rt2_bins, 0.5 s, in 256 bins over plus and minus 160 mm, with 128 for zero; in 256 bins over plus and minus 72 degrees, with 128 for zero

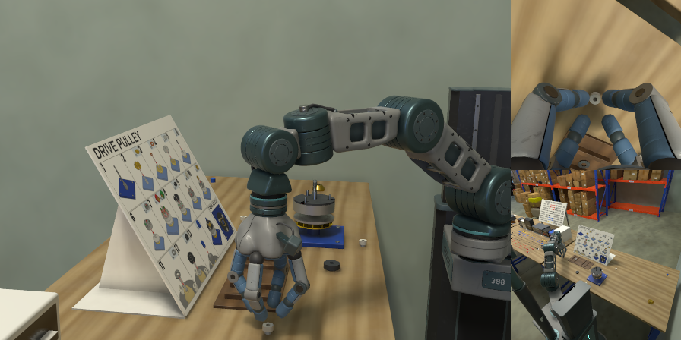R 547 -444 51, 0 0 -100, -21 -98 0, 31, tips 0 -25 157, 25 0 158, 0 25 158, -24 0 157. Base. Camera 1457 -275 473, -96 -20 -21, -21 98 1

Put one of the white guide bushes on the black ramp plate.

0 128 128 106 128 128 128 206 128 128 128 128 128 128 128 128 128 128 128 128 128 128 128
